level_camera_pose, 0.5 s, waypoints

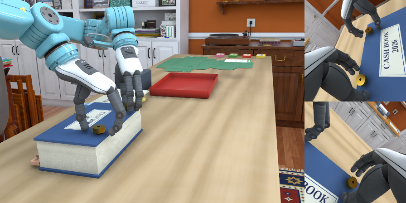R -111 222 612, -1 100 0, 95 1 -32, 48, tips 15 15 124, 24 78 125, 6 79 125. L -62 218 764, 0 100 0, -37 0 93, 48, tips 15 -15 125, 23 -78 126, 7 -78 125. Base. Camera 309, -1 27 96, 100 2 0
R472555403499600500595501468048t500500500i500500500m500500500 L485555441500600500463500593048t500500500i500500500m500500500 B500500500

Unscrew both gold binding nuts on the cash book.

R472550403499600500593501463049m500499500 L484549441500600500467500594048
